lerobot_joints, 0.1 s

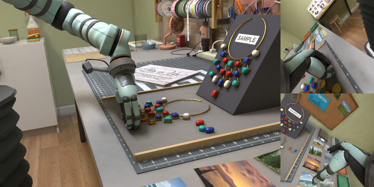R joints 124 34 -89 104 -129 93 -109, 464 56 325, 0 0 -100, 100 0 0, 81, tips 13 -10 103, 18 89 104, 3 90 105. L joints 24 66 -43 118 82 -51 -5, 379 212 22, 0 0 -100, -45 89 0, 19, tips 13 -24 104, 17 -56 105, 4 -55 105. Torso joints 232. Camera 485 -395 286, -11 95 -30, 99 10 -7
{"right_j1.pos": 124.2, "right_j2.pos": 33.8, "right_j3.pos": -89.2, "right_j4.pos": 103.7, "right_j5.pos": -129.1, "right_j6.pos": 93.4, "right_j7.pos": -108.8, "right_grip.pos": 100, "right_thumb_x.pos": 12.6, "right_thumb_y.pos": -10.3, "right_thumb_z.pos": 103.3, "right_index_x.pos": 17.8, "right_index_y.pos": 89.0, "right_index_z.pos": 104.3, "right_middle_x.pos": 3.4, "right_middle_y.pos": 89.6, "right_middle_z.pos": 105.3, "left_j1.pos": 23.8, "left_j2.pos": 66.4, "left_j3.pos": -42.9, "left_j4.pos": 118.2, "left_j5.pos": 81.6, "left_j6.pos": -50.7, "left_j7.pos": -5.5, "left_grip.pos": 24, "left_thumb_x.pos": 12.9, "left_thumb_y.pos": -23.5, "left_thumb_z.pos": 104.0, "left_index_x.pos": 17.5, "left_index_y.pos": -55.8, "left_index_z.pos": 104.8, "left_middle_x.pos": 3.6, "left_middle_y.pos": -55.4, "left_middle_z.pos": 105.3, "t1.pos": 232.0}

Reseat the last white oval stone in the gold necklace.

{"right_j1.pos": 124.2, "right_j2.pos": 33.9, "right_j3.pos": -89.2, "right_j4.pos": 103.8, "right_j5.pos": -129.1, "right_j6.pos": 93.4, "right_j7.pos": -108.7, "right_grip.pos": 100, "right_thumb_x.pos": 12.6, "right_thumb_y.pos": -10.3, "right_thumb_z.pos": 103.3, "right_index_x.pos": 17.8, "right_index_y.pos": 89.0, "right_index_z.pos": 104.3, "right_middle_x.pos": 3.4, "right_middle_y.pos": 89.6, "right_middle_z.pos": 105.3, "left_j1.pos": 23.7, "left_j2.pos": 66.5, "left_j3.pos": -42.8, "left_j4.pos": 118.5, "left_j5.pos": 81.5, "left_j6.pos": -50.7, "left_j7.pos": -5.1, "left_grip.pos": 18, "left_thumb_x.pos": 12.8, "left_thumb_y.pos": -27.0, "left_thumb_z.pos": 103.1, "left_index_x.pos": 17.5, "left_index_y.pos": -54.5, "left_index_z.pos": 104.8, "left_middle_x.pos": 3.6, "left_middle_y.pos": -53.5, "left_middle_z.pos": 104.2, "t1.pos": 232.0}
